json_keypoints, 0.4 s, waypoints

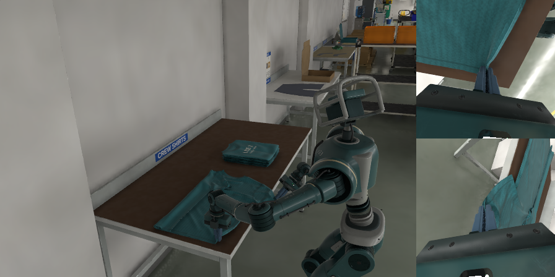R 355 -147 814, 52 46 -72, 54 47 70, 3. L 498 313 827, 0 1 -100, -100 0 0, 4. Base. Camera -93 1490 1829, 43 -82 -37, -89 -45 -5
{"right": {"points": [292.0, -201.5, 899.8, 348.8, -151.8, 805.7, 361.1, -141.2, 821.6]}, "left": {"points": [497.4, 312.0, 947.3, 485.8, 312.9, 827.2, 509.6, 312.8, 827.3]}, "base": [0.0, 0.0, 0.000]}

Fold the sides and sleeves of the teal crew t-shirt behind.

{"right": {"points": [303.0, -185.6, 936.8, 351.0, -150.5, 832.0, 366.2, -139.9, 844.9]}, "left": {"points": [501.1, 311.2, 953.0, 489.7, 312.2, 833.0, 512.8, 312.1, 833.0]}}
